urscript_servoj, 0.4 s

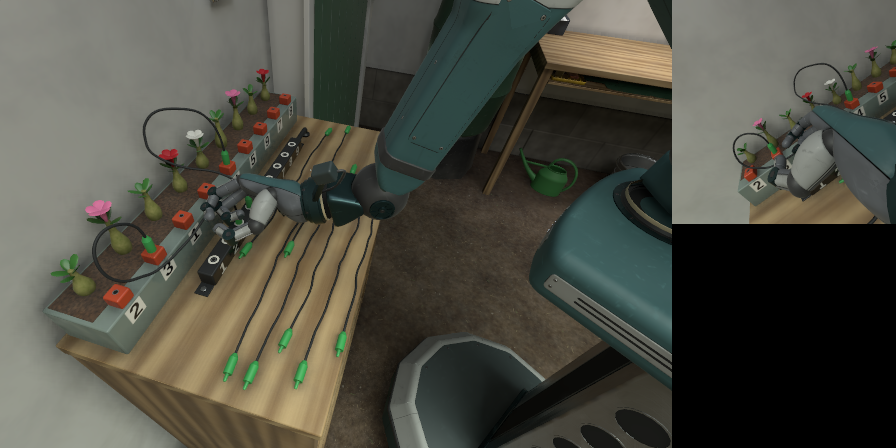R joints -49 42 120 -56 80, 446 500 992, 4 95 -31, 100 -5 -3, 6, tips 18 31 106, 18 62 108, 7 43 75. Torso joints 657. Base. Camera 112 580 1335, 50 -47 -72, -64 -77 6
servoj([-0.8570, 0.7256, 2.0872, -0.9747, 1.3997])
rq_move(239)
set_thumb([0.018, 0.031, 0.106])
set_index([0.018, 0.062, 0.108])
set_middle([0.007, 0.043, 0.075])
set_torso([0.657])
set_base([0.000, 0.000, 0.0000])

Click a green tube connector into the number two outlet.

servoj([-0.9166, 0.5562, 2.2692, -0.7391, 1.0900])
set_middle([0.006, 0.044, 0.074])
set_base([0.000, 0.000, -0.0003])
